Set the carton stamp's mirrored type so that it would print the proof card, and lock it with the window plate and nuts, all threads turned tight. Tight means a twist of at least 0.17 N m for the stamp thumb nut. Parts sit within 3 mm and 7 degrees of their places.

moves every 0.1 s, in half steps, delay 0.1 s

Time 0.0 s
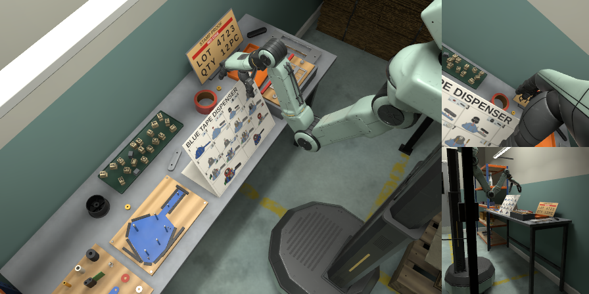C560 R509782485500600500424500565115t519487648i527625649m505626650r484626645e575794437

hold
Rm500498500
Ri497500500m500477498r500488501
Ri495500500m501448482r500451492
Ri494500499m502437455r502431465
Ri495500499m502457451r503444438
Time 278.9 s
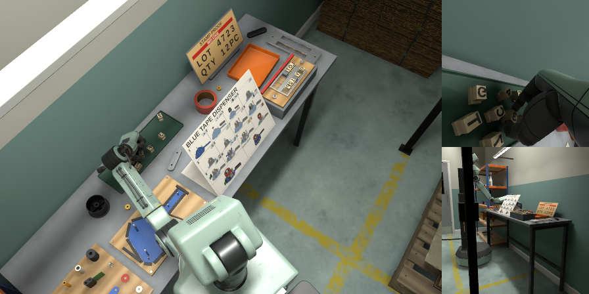C560 R410851453532594511480495598014t519534648i520579650m508553579r487550572e455814352

R500478500m500500506r500499505
R502474502t500499500i500501500m500501504
R506470519500496500500m500501503
R516470542500494500500
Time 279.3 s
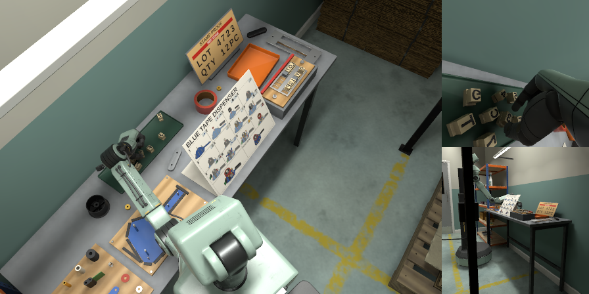C560 R410847453532594512480495598013t519533648i521579650m508552588r487548579e454813353

R528476577498490502500
R539482607498486502500
R546488619500484502500
R546492621500482504500
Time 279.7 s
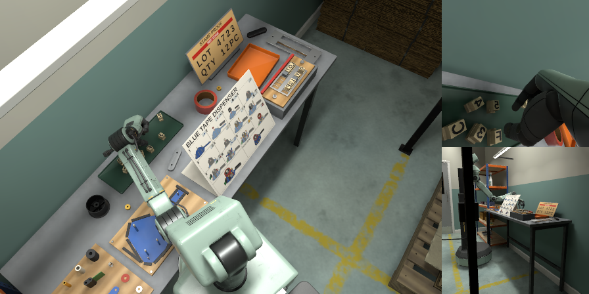C560 R416842469531594513473496596015t519533648i521580650m508553590r487548579e455806363

R539496605500484504500
R533500588502488504500
R525510569502490504500
R518520544502494502500
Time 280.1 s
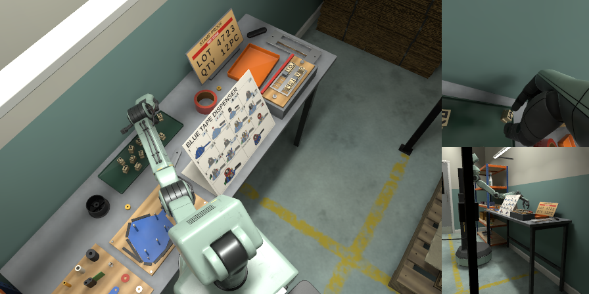C560 R424841493528595515462497592015t519533648i521580650m508553590r487548579e459792380

R510522523502496502500
hold
hold
R500500500502500500500
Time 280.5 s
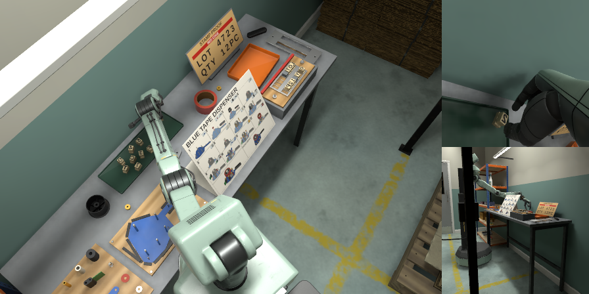C560 R426844499526595515459497591015t519533648i521580650m508553590r487548579e460786385

R500502500
hold
hold
R500508498
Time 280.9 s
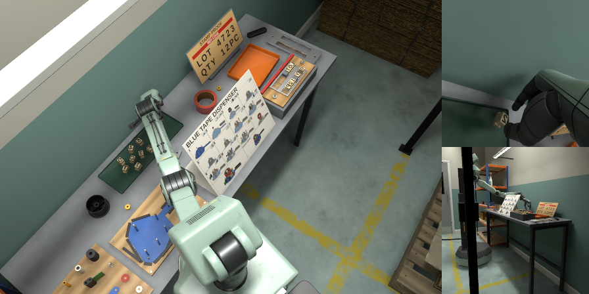C560 R426845499526595516459496591015t519533648i521580650m508553590r487548579e460787385

R500514498500498498500
R500518500
R498518500
R498518498
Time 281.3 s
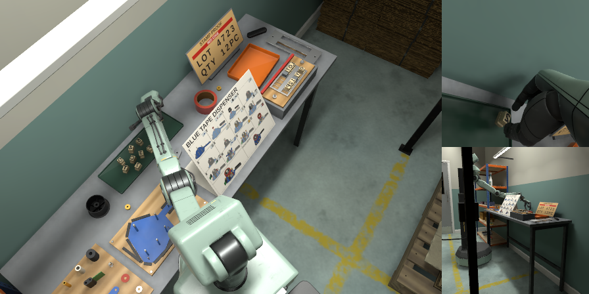C560 R426847499527595517458496591015t519533648i521580650m508553590r487548579e460787385

R500514500t500501500i499499500
R500512500t500504500i500496500
R500508500t500504500
Rt500504500i500495500
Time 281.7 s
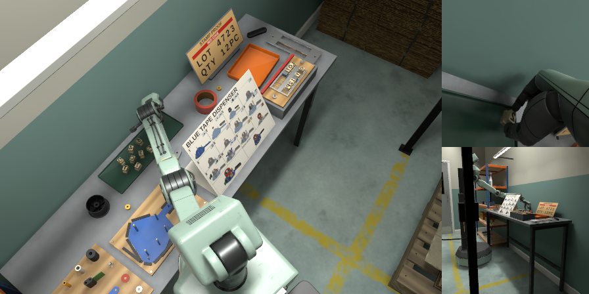C560 R426851499527595516458496591013t519534648i520579650m508553590r487548579e460786385

Rt500503500i500496500
Rt500503500i500499500
Rt500503499i500496499m500500499
R500496500t501507498i502492498m500500496r500500497
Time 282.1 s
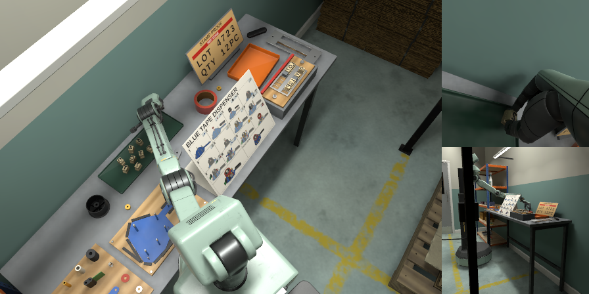C560 R426851499527595517458496591008t519537649i521576650m508553590r487548579e460786385

R500478500t501511497i502487496r500500496
R498458498502498500500m500500496
R490448485502496500500t501512497m500500496r500500497
R479450468500494500500m500500496r500500497
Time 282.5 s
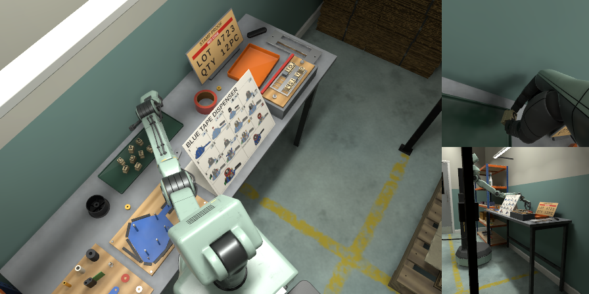C560 R426846499527595518458495590007t520538648i521574650m508553586r487548576e460788384

R465452450500490500500m500500496r500500497
R456456437500486500500m500500496r500501497
R451456427500484500500
R444452416500482502500m500500497r500501497
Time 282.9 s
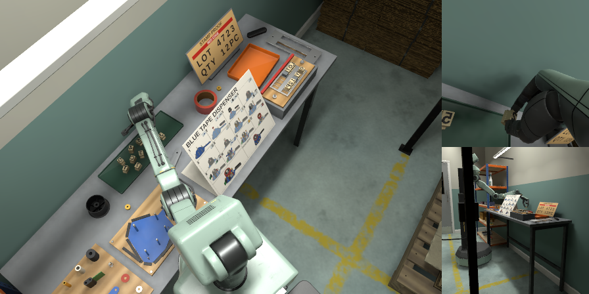C560 R419835489525595521451494587007t519538648i521574650m508553580r487549572e459797376

R439450407500480502500m500500497r500501497
R437450405500480500500
R435450407500480500500m500501498r500501498
R435450405500480502500
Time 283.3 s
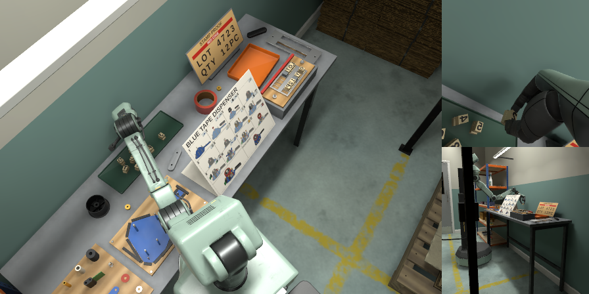C560 R405823467519594526437491577007t519538648i521574650m509553576r487550568e457805366

R435448405500480502500
R437448405500480500500
R437448407500480500500
R435450407498480502500
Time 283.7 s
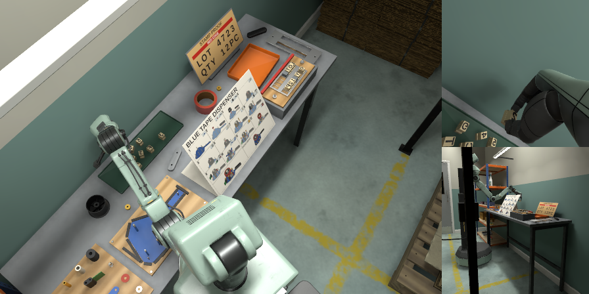C560 R391811446514594531426489567007t519538648i521574650m509554575r487551567e452809358

R435448407498480502500
R435448407500480502500
R435448405500478502500
R435448405500478502500
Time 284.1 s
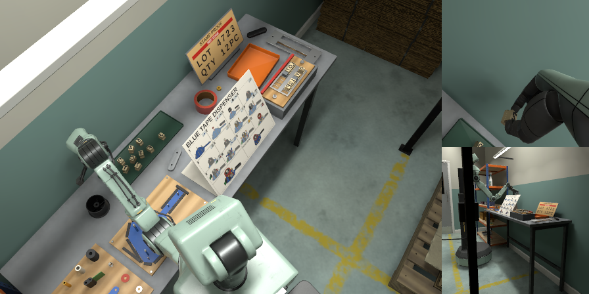C560 R377800425508594533417488554007t519538648i521574650m509554575r487551567e446809352

R437446407500480502500
R437446407500480502500
R435448407500480502500
R435448407500480502500
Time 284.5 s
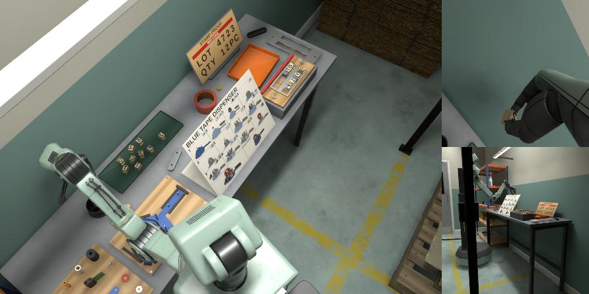C560 R363788404501594535410486540007t519538648i521574650m509554575r487551567e436806347

R439448409498480502500
R441450413498480502500
R448456422500482502500
R460466440500486502500
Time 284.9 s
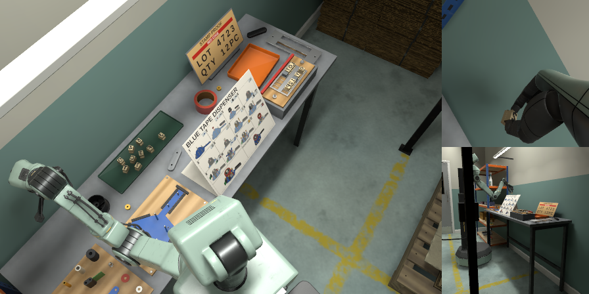C560 R349777384494594534405485526007t519538648i521574650m509554575r487551567e426799341

R474476459500490502500
R488490483
hold
hold
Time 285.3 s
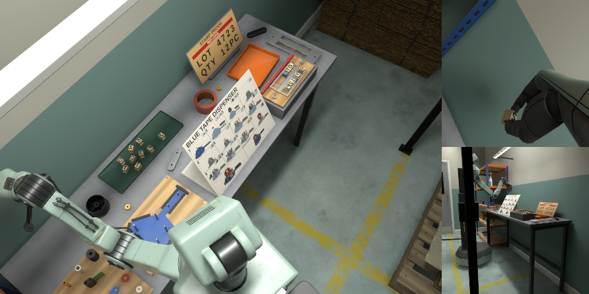C560 R344773377492594534404484521007t519538648i521574650m509554575r487551567e421796337

hold
B500500499
B500500495
Rt502513496r500501500 B500500490
